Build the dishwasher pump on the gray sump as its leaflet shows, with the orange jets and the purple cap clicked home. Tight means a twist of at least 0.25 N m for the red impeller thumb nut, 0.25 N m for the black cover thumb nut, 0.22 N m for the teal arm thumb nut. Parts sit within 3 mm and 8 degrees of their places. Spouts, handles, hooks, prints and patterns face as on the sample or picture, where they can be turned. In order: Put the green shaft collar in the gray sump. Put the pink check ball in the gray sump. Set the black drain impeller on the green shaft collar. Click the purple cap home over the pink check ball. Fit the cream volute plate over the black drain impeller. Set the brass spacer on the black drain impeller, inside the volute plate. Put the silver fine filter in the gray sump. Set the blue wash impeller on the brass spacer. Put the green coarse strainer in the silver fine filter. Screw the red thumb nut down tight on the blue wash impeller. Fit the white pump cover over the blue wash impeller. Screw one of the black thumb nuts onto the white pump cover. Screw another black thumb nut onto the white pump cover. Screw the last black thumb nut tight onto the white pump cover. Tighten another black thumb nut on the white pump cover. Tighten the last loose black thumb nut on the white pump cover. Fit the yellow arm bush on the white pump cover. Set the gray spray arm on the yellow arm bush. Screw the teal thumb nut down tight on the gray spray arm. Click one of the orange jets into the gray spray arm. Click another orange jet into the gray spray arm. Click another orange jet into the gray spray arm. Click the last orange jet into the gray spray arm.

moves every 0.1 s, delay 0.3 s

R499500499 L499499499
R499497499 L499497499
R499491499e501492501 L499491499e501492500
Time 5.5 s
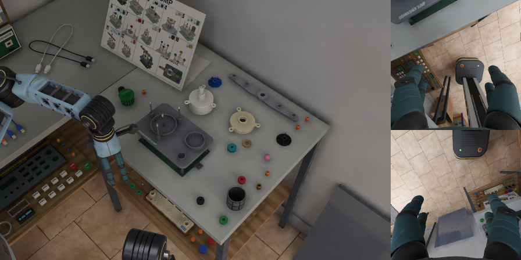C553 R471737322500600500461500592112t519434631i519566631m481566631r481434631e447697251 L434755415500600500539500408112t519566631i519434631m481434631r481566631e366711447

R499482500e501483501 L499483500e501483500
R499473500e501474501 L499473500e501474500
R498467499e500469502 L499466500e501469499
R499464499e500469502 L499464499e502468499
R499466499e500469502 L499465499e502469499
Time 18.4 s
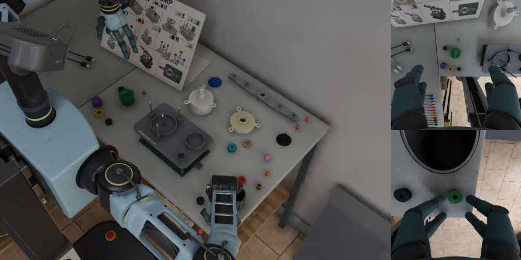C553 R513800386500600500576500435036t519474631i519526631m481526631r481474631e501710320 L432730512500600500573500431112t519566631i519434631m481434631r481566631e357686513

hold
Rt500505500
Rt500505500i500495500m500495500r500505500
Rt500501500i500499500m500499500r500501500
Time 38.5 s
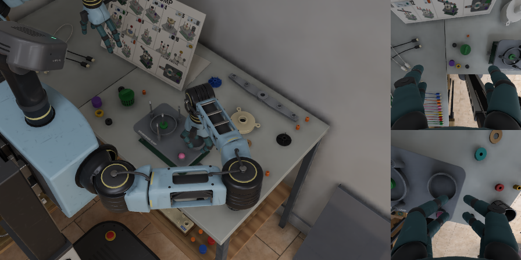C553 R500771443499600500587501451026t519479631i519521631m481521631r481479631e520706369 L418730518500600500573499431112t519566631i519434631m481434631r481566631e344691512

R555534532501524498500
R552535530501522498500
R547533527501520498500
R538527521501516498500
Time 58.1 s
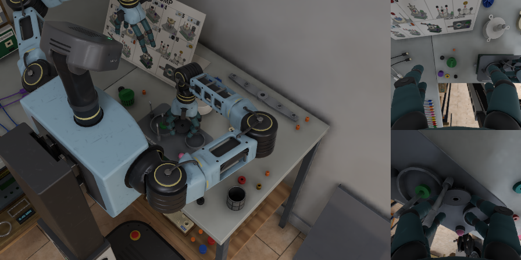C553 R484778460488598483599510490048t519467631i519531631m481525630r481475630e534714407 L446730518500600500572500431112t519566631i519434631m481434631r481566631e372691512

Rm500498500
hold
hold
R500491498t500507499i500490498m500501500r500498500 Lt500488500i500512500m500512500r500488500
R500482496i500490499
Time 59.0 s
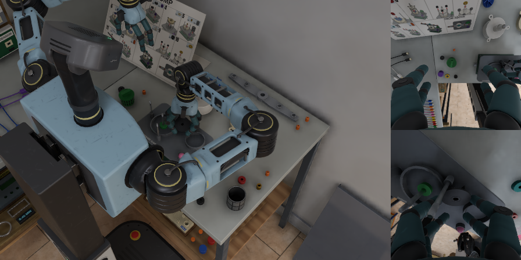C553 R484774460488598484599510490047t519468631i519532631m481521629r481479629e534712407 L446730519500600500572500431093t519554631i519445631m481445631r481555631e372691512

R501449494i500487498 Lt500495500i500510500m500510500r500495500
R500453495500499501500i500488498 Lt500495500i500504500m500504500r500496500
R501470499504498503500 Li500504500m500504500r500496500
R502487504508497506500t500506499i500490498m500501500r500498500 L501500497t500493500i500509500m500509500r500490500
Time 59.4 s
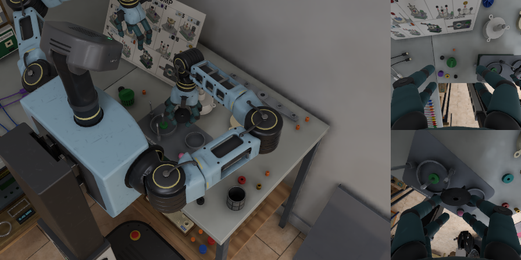C553 R484758458488598484599510490047t519468631i519532631m481520629r481480629e536705405 L446730518500600500572500431069t519542631i519457631m481457631r481544631e372691512

R504502511515495511500i500491498m500502500 L505503490496499498500t500499500i500502500m500502500r500497500
R505508515521493515500t500505500m500503501r500497501 L510507481490498495500
R506507518526491518500m500502500r500499500e518522466 L517511469482496491500
R506504517528491519500t500507499i500488498m500499500r500502500 L523513459476495488500
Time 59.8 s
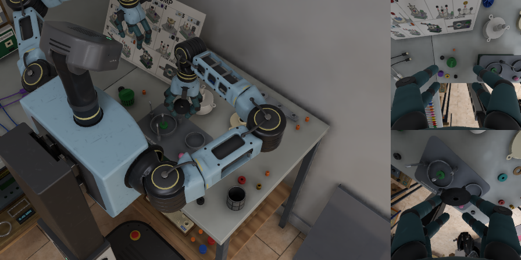C553 R484751460484598491599516493047t519468631i519532631m481520629r481479629e537703402 L446730518500600499572499431057t519537631i519463631m481463631r481537631e372691512

R505499516530490520500m500497499 L528512451471494486500
R505495514530490521500t500508498 L532508448468494484500
R505489510530490521500t500508499 L533502449466493483500
R506484507530491521500t500507499i500489498m500501500 L533496452465493483500
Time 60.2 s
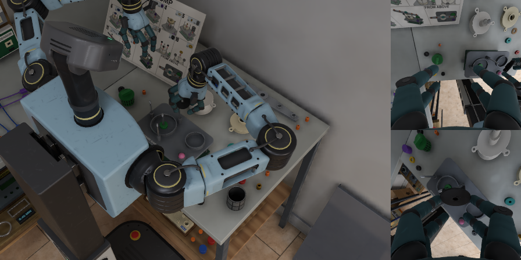C553 R486753466467594512594533508047t519468631i519531631m481521630r481479629e542709394 L452733509509598481574481435061t519539631i519461631m481461631r481539631e372693513

R508479503530491521500t500506499r500499500 L532490456465492483500e499511501
R509475499530491521500i500490498r500498500 L531485460465492483500
R511472494530490521500m500502501 L530480466465492483500
R513469490530490520500 L528476471465493483500
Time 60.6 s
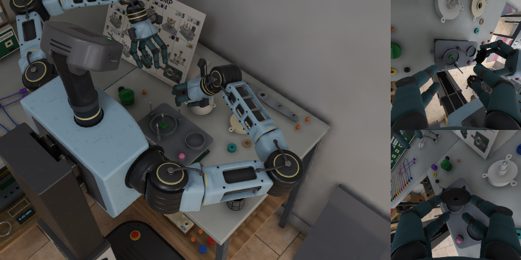C553 R487748470442572538581547534047t519468631i519532631m481520629r481480629e545720378 L464734490529579446571444457061t519539631i519461631m481461631r481539631e372699513

R515468487529491519500i500489498m500500501r500501500 L525473478466493483500
R516469485526492518500t500507499i500488498m500498499 L522473483469493484500
R513474485521493515500i500487498r500502500 L520478486475494487500
R510480487515495512500i500488498 L519485486481495490500
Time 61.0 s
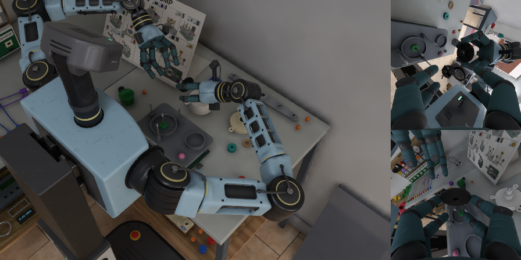C553 R490739468425544549566548558047t519468631i519532631m481521630r481478629e544728366 L473726480545548425561422487061t519539631i519461631m481461631r481539631e372703514

R505487491509496508500i500489498e497505493 L519495484
R503493495505498504500t500506499m500501500r500499500e499500497 L518501482
Ri500490498e500499500 L513504485
Rm500502501
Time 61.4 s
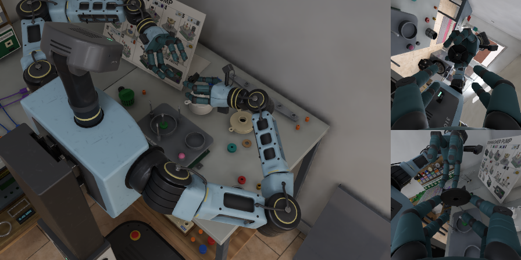C553 R494731464417523551556544570047t519468631i519532631m481519629r481480629e542733361 L480720475554523419552415510061t519539631i519461631m481461631r481539631e374707515

hold
hold
hold
L500499499
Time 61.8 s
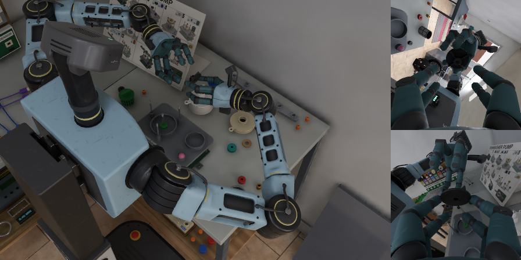C553 R495730464417521551555543572047t519468631i519532631m481521629r481479629e542733360 L483721472554522419551415511061t519539631i519461631m481461631r481539631e377707515

R499500499
hold
R498500499
hold
hold
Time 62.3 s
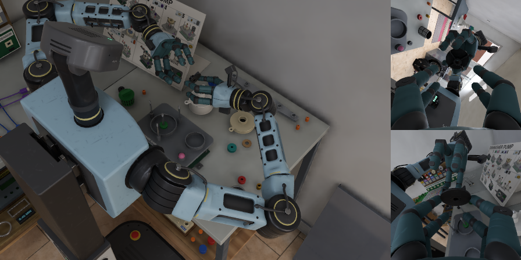C553 R494730464417521551555543572047t519468631i519532631m481521630r481479629e542733360 L483721472555522419551415511061t519539631i519461631m481461631r481539631e377707515

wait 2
L505501492499500499500
L510503486498500499500
L514505482
L513505483499500499500
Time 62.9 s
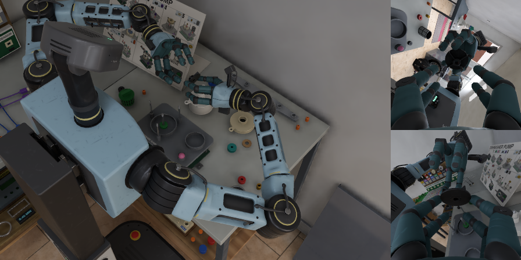C553 R494731464416521551555543572047t519468631i519532631m481521630r481479629e542733360 L484721472555521419551415512061t519539631i519461631m481461631r481539631e377707516

L512504486
L509503488
L505502492
hold
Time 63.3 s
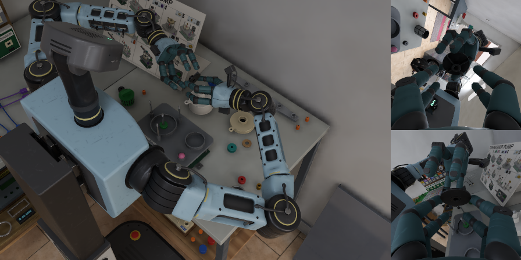C553 R494731464416521551555543572047t519468631i519532631m481521630r481479629e542733360 L488723467555520419550414513061t519539631i519461631m481461631r481539631e381708516

hold
L500500499
hold
hold
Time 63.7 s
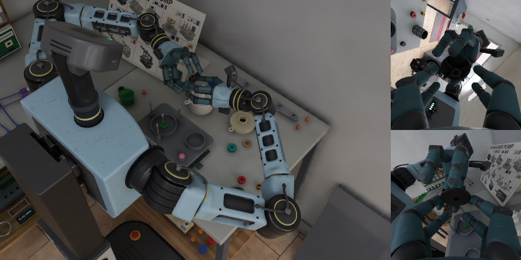C553 R494731464416521551555543572047t519468631i519532631m481521630r481479629e542733360 L490724465555519419550414513061t519539631i519461631m481461631r481539631e383709517

L499500499t500498500i500503500m500503500r500497500
Lt500494499i500509499m500509499r500491499
L499500498t500495500i500510500m500510500r500490500
Lt500495500i500505500m500505500r500495500
Lt500495500i500499500m500504500r500496500
Lt500498500i500503500
L499500499t500496500i500510499m500508499r500492499
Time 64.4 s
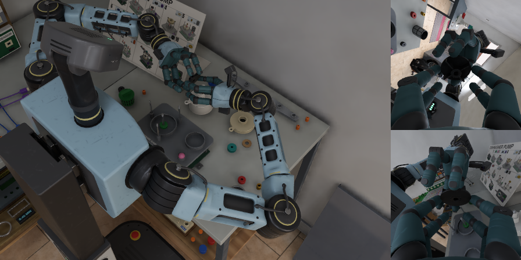C553 R494730464416521551555543572047t519468631i519532631m481521630r481479629e542733360 L490724465555519419550414513050t519534631i519468631m481469631r481532631e383709517

Ri500489498m500499499 Lt500495499i500513498m500509498r500491498
Lt500494499
Rm500499500 Lt500491499i500513498m500507499r500493499
Rr500501500
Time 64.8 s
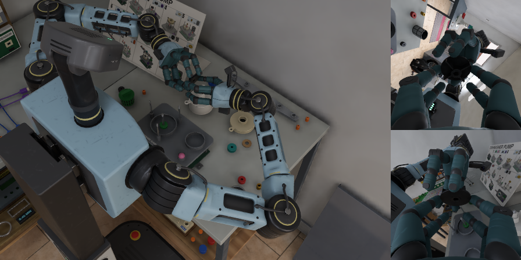C553 R494731464416521551555543572047t519468631i519532631m481521630r481479629e542733360 L490724465555519419550414513048t519533631i519469631m481475630r481525630e383709517

Rt500507499i500488498m500499500
Lt500493499i500511498m500499500r500501500
Lt500494499i500508498m500497500r500503500
Rt500503500i500494499 Lt500496499i500506499m500494501r500506501
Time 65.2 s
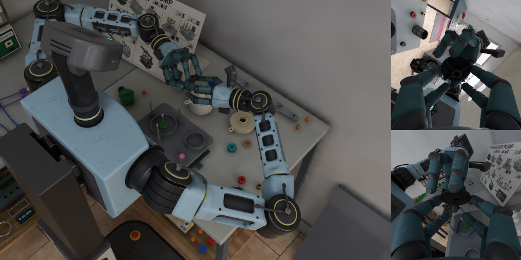C553 R494731464416521551555543572047t519468631i519532631m481520629r481480629e542733360 L490724465555519419550414513046t519532631i519470631m481482629r481518629e383709517

Rt500499500i500501500m500501500 Li500505499
Rt500498500i500502500m500503500r500497500 Li500507499m500497501r500503501
Rt500496500i500504500m500505500r500495500 Lt500493499i500511498m500503499r500497499
Rt500492500i500508500m500515501r500485501 Lt500492499i500513498m500505499r500495499
Rt500494500i500507500m500515501r500486501 Lm500506499r500495499
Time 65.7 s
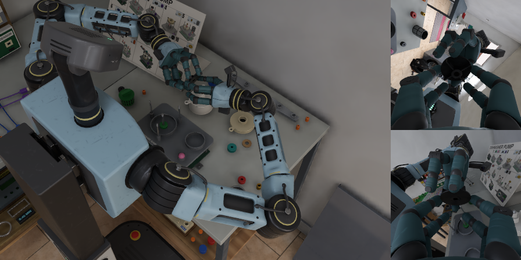C553 R494731464416521551555543572049t519467631i519532631m481520629r481480629e542733360 L490724465555519419550414513047t519532631i519469631m481477630r481523630e383709517

Rt500499500i500502500m500512501r500488501 Lt500492499m500503499
Lt500503501i500494501m500491502r500509502
R502499497m500503501 Lt500504501
R503499497
